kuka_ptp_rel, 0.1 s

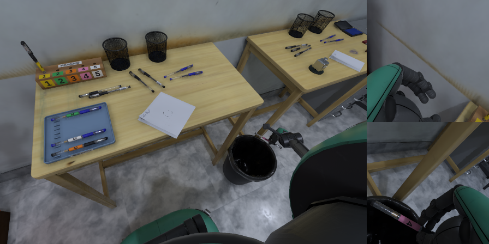R joints 4 38 10 44 16 -22 48, 315 -675 482, 3 -1 -100, 48 -88 2, 7, tips 15 35 125, 24 55 126, 7 57 126, -10 43 56, -22 42 51. L joints 25 50 -12 119 16 -69 109, 606 310 924, 66 -39 -64, -50 -86 1, 24, tips 15 -27 124, 23 -66 125, 7 -66 125, -10 -40 66, -22 -39 59. Torso joints 194. Base. Head -24 46. Camera 151 -33 1228, 49 -28 -83, -40 -91 8

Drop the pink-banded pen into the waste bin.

R: GRIP(8.7)
R: SET_index({index_x 0.1, index_y 1.8, index_z 0.3})
R: SET_middle({middle_x 0.2, middle_y 1.8, middle_z 0.5})
L: GRIP(24.1)
